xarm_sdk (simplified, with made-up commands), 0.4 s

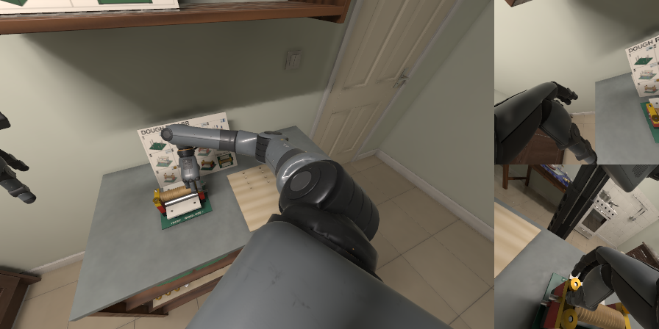R 518 -271 133, 0 0 -100, -76 65 0, 30, tips 17 23 124, 26 70 124, 6 70 124, -13 40 66. L 604 57 431, 0 0 -100, -100 0 0, 96, tips 17 13 122, 29 -106 123, 6 -107 125, -18 -107 121. Base. Head -53 47. Camera 98 -64 710, 41 -54 -73, -80 -61 0
right.set_servo_cartesian([518.5, -271.4, 132.7, 180.0, 0.2, -130.8])
right.set_gripper_position(264)
right.move_thumb(17.2, 23.4, 123.8)
right.move_index(25.6, 69.9, 124.2)
right.move_middle(5.6, 69.5, 124.4)
right.move_ring(-13.1, 40.3, 66.4)
left.set_servo_cartesian([603.7, 57.4, 430.8, -180.0, 0.0, -90.0])
left.set_gripper_position(850)
left.move_thumb(16.9, 12.6, 122.0)
left.move_index(29.1, -106.0, 123.5)
left.move_middle(5.6, -106.9, 124.6)
left.move_ring(-18.0, -107.0, 121.0)
base.move(0.0, 0.0, 0.0)
head.move(-52.7, 47.0)

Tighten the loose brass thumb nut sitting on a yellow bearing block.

right.set_servo_cartesian([517.9, -270.8, 132.6, 180.0, 0.1, -134.2])
right.set_gripper_position(135)
right.move_thumb(17.2, 30.4, 123.8)
right.move_index(25.1, 64.9, 124.2)
right.move_middle(5.6, 63.5, 124.4)
right.move_ring(-13.2, 40.1, 66.0)
left.set_servo_cartesian([604.2, 58.2, 430.5, -180.0, 0.0, -90.0])
